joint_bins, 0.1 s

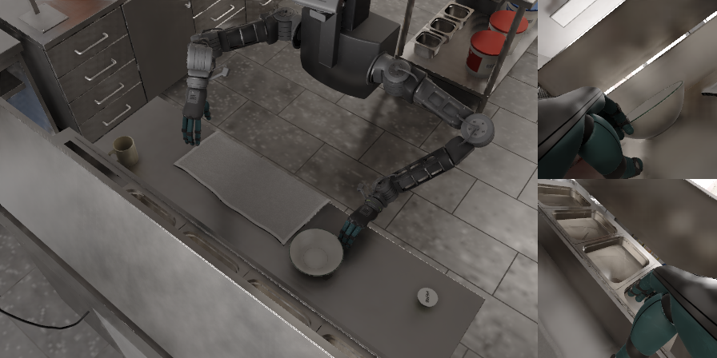R joints 91 28 -57 79 -111 85 -157, 649 -100 1211, 3 7 -100, 91 40 5, 96, tips 15 -12 123, 21 106 124, 4 106 125, -13 107 122. L joints 69 88 -107 120 -44 -41 127, 528 396 896, 67 0 -74, -74 0 -67, 34, tips 15 -22 125, 21 -71 126, 4 -72 125, -12 -72 122. Torso joints 318. Camera 1386 809 2436, -46 -40 -79, -63 77 -2

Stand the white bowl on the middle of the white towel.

128 128 128 128 128 128 128 255 128 128 128 128 128 128 128 128 128 128 128 128 128 122 130 127 135 125 123 91 128 128 128 128 128 128 128 128 128 128 128 128 128
